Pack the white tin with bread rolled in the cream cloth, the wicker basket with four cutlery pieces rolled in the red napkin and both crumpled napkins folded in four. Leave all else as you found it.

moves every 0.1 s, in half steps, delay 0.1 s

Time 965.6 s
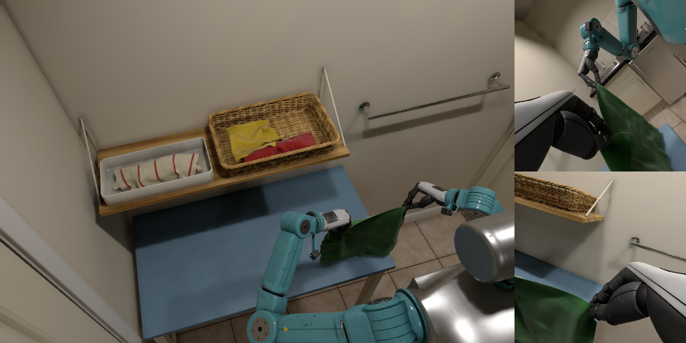C552 R611768418453588496475491596000t515545624i522551626m505547625e692779390 L556772401528593521414535462000t515455622i522446625m503449623e498761322

R499512502 L499512502
R501514504 L499518504
R501514504 L498518506
R498516506498502499500 L498518506
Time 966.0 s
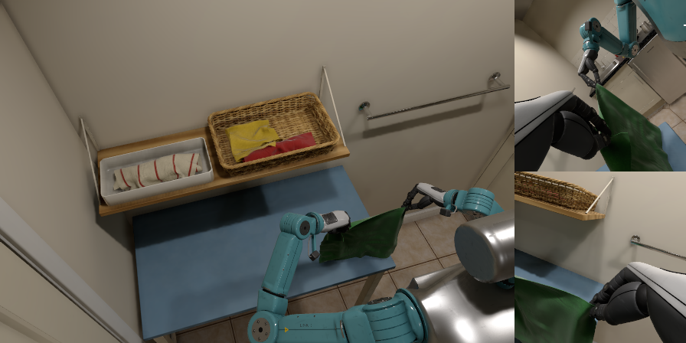C552 R611771419453588496475491596000t515545624i522551626m505547625e694780388 L555775402528593521414535462000t515455622i522446625m503449623e499762321

R498518508 L500518508502498501500
R498520508 L497520510
R499520510 L497520510
R499520512 L497522512
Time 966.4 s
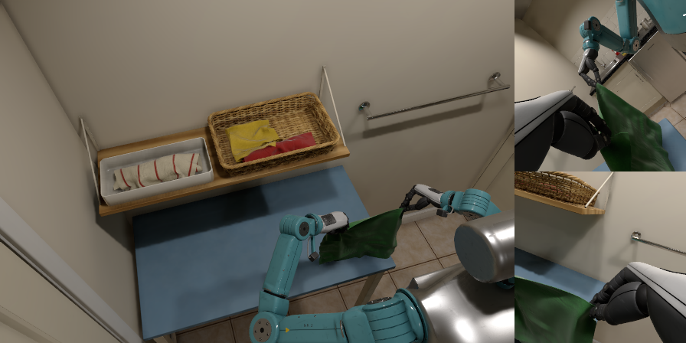C552 R610775420453588496476492597000t515545624i522551626m505547625e695781387 L555779403528593522414535462000t515455622i522446625m503449623e500763321

R498524514502500501500 L496524513
R496526515 L495526519502500501500
R495526519503500503500 L496528524504500501500
R495530526506500502500 L494530529504500501500
